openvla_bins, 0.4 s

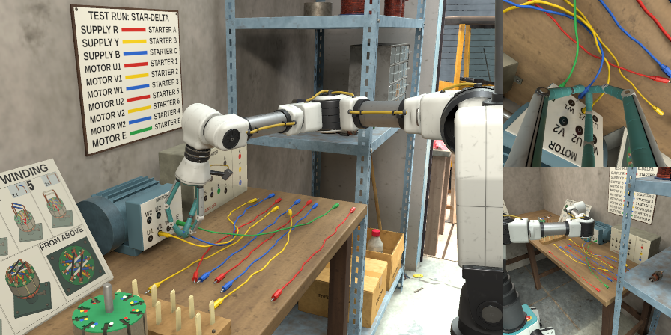R -171 162 1222, -20 91 37, -33 29 -90, 6, tips 0 -12 199, 7 6 198, -3 6 197. Base. Camera 533, -1 -96 -27

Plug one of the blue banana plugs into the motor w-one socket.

120 127 135 126 135 128 0 128 128 128 128 128 128 128 128 128 128 128 128
